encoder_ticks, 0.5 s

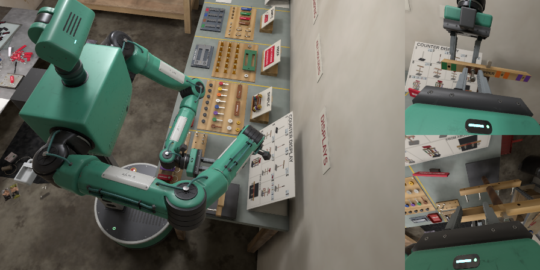R joints 99 12 -115 82 113 -74 -118, 585 -10 285, -21 0 -98, 1 -100 0, 50. L joints 46 14 -96 109 -46 -97 -90, 528 -39 277, 100 0 0, 0 -100 0, 24. Torso joints 830. Base. Camera 538 -515 1299, -8 51 -85, 99 17 1
3170,2186,742,2979,3338,1204,701,50,2567,2211,961,3293,1523,941,1023,24,830,0,0,2048

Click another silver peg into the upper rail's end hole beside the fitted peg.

3170,2186,742,2979,3338,1204,701,50,2500,2231,973,3367,1513,907,977,27,830,0,0,2048
